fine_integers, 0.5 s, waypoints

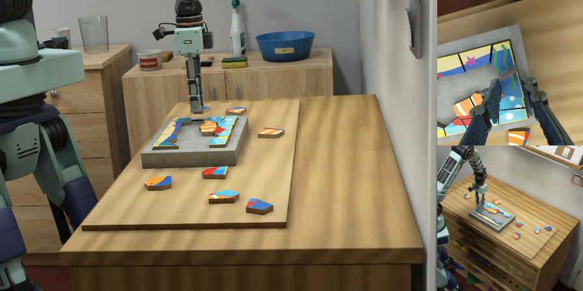R 399 243 98, 0 1 -100, -52 85 1, 31. Base. Camera 1510 -1037 491, -61 74 -29, 78 62 -7
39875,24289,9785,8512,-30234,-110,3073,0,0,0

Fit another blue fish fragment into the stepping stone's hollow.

39793,23971,9268,8133,-30294,-68,28,17,-19,0
